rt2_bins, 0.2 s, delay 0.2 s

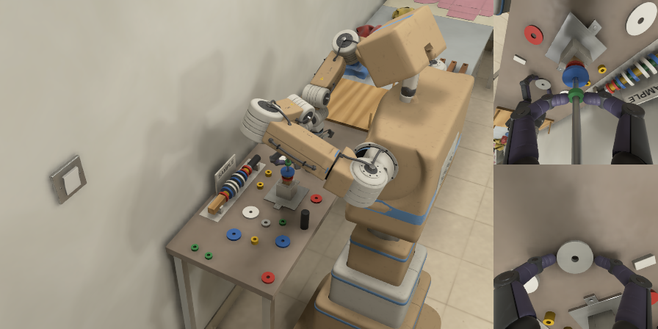R 348 -182 7, 1 0 -100, -87 50 0, 58, tips 0 -38 137, 0 36 137. L 365 -12 143, 26 -30 -92, 76 65 0, 18, tips 0 18 129, 0 -16 130. Base. Camera -219 1226 1275, 40 -66 -64, -87 -50 -2

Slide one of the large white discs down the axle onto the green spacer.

0 128 128 128 128 128 128 133 128 128 128 128 128 128 128 128 126 128 128 128 250 128 128 128 128 128 128 128 128 128
